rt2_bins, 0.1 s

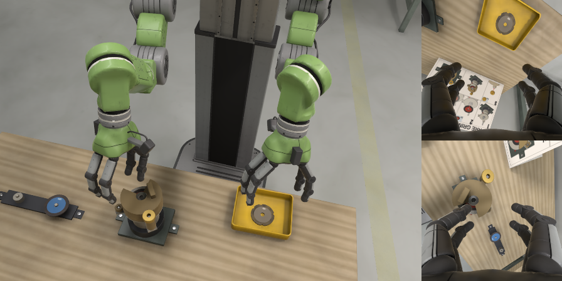R 593 -114 203, 34 5 -94, 90 -31 31, 70, tips 18 -43 146, 18 43 147, -18 43 147, -18 -44 147. L 522 208 195, 38 1 -93, -40 90 -15, 109, tips 19 62 147, 18 -62 147, -18 -62 147, -18 62 147. Base. Camera 941 148 859, -61 -13 -78, -25 97 3

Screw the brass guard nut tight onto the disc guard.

0 121 110 131 125 125 129 112 128 128 128 128 128 128 128 128 128 128 128 128 128 128 128 128 128 128 34 128 128 128 128 128 128 128 128 128 128 128 128 128 128 128
